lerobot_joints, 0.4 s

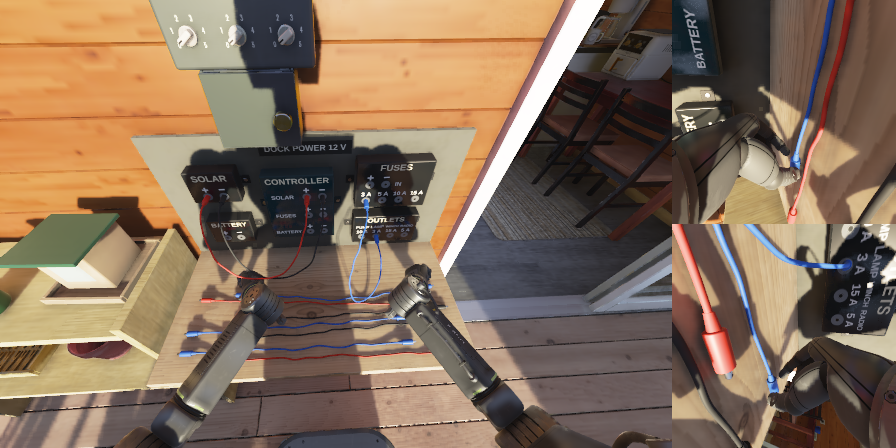R joints 6 22 -27 100 -29 -75 14, 493 -283 19, 5 -69 -72, 100 8 0, 12, tips 12 22 105, 13 57 105, 5 37 62, -9 34 56, -18 32 50. L joints 8 17 -31 98 147 74 -167, 502 237 16, 10 69 -72, -99 14 0, 10, tips 13 -24 105, 13 -55 106, 5 -37 62, -8 -34 55, -18 -33 50. Torso joints 687. Base. Camera 133 -5 654, 70 -4 -71, -6 -100 0
{"right_j1.pos": 5.9, "right_j2.pos": 21.6, "right_j3.pos": -27.2, "right_j4.pos": 100.4, "right_j5.pos": -29.4, "right_j6.pos": -75.0, "right_j7.pos": 14.2, "right_grip.pos": 15, "right_thumb_x.pos": 12.3, "right_thumb_y.pos": 21.9, "right_thumb_z.pos": 104.6, "right_index_x.pos": 12.7, "right_index_y.pos": 57.0, "right_index_z.pos": 105.3, "right_middle_x.pos": 5.1, "right_middle_y.pos": 36.5, "right_middle_z.pos": 62.0, "right_ring_x.pos": -8.5, "right_ring_y.pos": 33.6, "right_ring_z.pos": 55.6, "right_little_x.pos": -17.6, "right_little_y.pos": 32.4, "right_little_z.pos": 49.8, "left_j1.pos": 7.6, "left_j2.pos": 16.7, "left_j3.pos": -30.5, "left_j4.pos": 98.0, "left_j5.pos": 146.9, "left_j6.pos": 74.3, "left_j7.pos": -166.7, "left_grip.pos": 12, "left_thumb_x.pos": 12.5, "left_thumb_y.pos": -23.6, "left_thumb_z.pos": 104.9, "left_index_x.pos": 12.9, "left_index_y.pos": -54.9, "left_index_z.pos": 105.7, "left_middle_x.pos": 5.4, "left_middle_y.pos": -36.6, "left_middle_z.pos": 62.0, "left_ring_x.pos": -8.2, "left_ring_y.pos": -33.7, "left_ring_z.pos": 55.5, "left_little_x.pos": -18.3, "left_little_y.pos": -33.2, "left_little_z.pos": 50.1, "t1.pos": 687.4, "forward.pos": 0.0, "left.pos": 0.0, "turn_left.pos": 0.0}

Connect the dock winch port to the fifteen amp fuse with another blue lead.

{"right_j1.pos": 4.4, "right_j2.pos": 18.8, "right_j3.pos": -24.4, "right_j4.pos": 99.0, "right_j5.pos": -31.8, "right_j6.pos": -72.2, "right_j7.pos": 12.5, "right_grip.pos": 15, "right_thumb_x.pos": 12.2, "right_thumb_y.pos": 22.1, "right_thumb_z.pos": 104.6, "right_index_x.pos": 12.5, "right_index_y.pos": 56.6, "right_index_z.pos": 105.2, "right_middle_x.pos": 5.1, "right_middle_y.pos": 36.7, "right_middle_z.pos": 61.7, "right_ring_x.pos": -8.6, "right_ring_y.pos": 33.5, "right_ring_z.pos": 55.7, "right_little_x.pos": -18.0, "right_little_y.pos": 32.5, "right_little_z.pos": 49.2, "left_j1.pos": 8.3, "left_j2.pos": 16.2, "left_j3.pos": -30.7, "left_j4.pos": 95.9, "left_j5.pos": 146.6, "left_j6.pos": 73.1, "left_j7.pos": -166.0, "left_grip.pos": 12, "left_thumb_x.pos": 12.4, "left_thumb_y.pos": -23.7, "left_thumb_z.pos": 104.9, "left_index_x.pos": 12.8, "left_index_y.pos": -54.7, "left_index_z.pos": 105.7, "left_middle_x.pos": 5.8, "left_middle_y.pos": -36.3, "left_middle_z.pos": 62.3, "left_ring_x.pos": -8.2, "left_ring_y.pos": -33.6, "left_ring_z.pos": 55.5, "left_little_x.pos": -18.1, "left_little_y.pos": -33.2, "left_little_z.pos": 49.3, "t1.pos": 686.9, "forward.pos": 0.0, "left.pos": 0.0, "turn_left.pos": 0.0}
